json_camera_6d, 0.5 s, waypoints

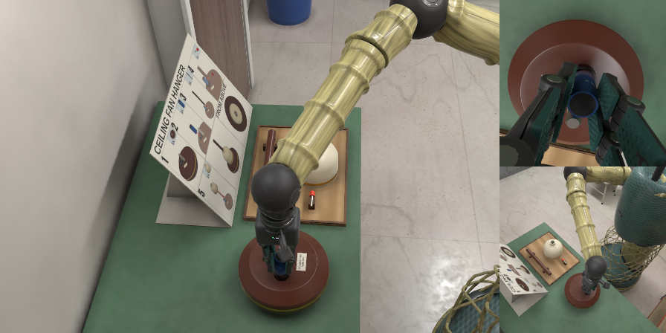R 63 188 1204, 8 65 75, -99 -5 14, 24. Camera 1181, -8 -65 -76
{"arm": {"position": [0.063, 0.188, 1.204], "rotation": [-0.127, 0.758, -0.640, -0.989, -0.046, 0.142], "gripper": 0.024}}

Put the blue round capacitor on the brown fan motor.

{"arm": {"position": [0.064, 0.196, 1.213], "rotation": [-0.128, 0.758, -0.640, -0.989, -0.046, 0.143], "gripper": 0.000}}
